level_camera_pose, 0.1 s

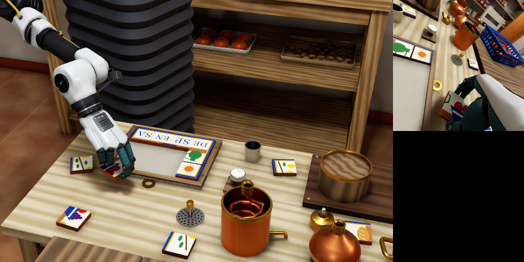R -189 759 992, -1 100 0, 72 1 -70, 51, tips 15 13 125, 24 79 125, 6 79 125, -10 42 56, -22 41 51. Base. Camera 1579, 0 56 83, 100 0 0
R453690498499600500572501430051t500500500i500500500m500500500r500500500l500500500 B500500500

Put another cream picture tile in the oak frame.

R459690501500600500557500418036t501512499i499494500m500494499
